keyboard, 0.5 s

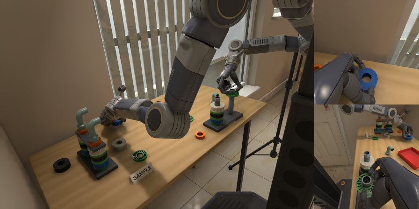R 304 406 825, 22 80 -56, -94 0 -35, 30, tips 15 17 110, 15 78 111, 6 45 63, -10 43 56, -22 42 51. L -245 503 836, 21 80 56, 94 0 -35, 31, tips 16 -15 113, 16 -78 114, 6 -44 63, -10 -41 57, -21 -41 52. Base. Camera 534, -4 46 89, 100 9 0

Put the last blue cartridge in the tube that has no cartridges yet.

R> d1 f70 x15 L> d80 r38 s2 e16 x15 ring 0 -2 0
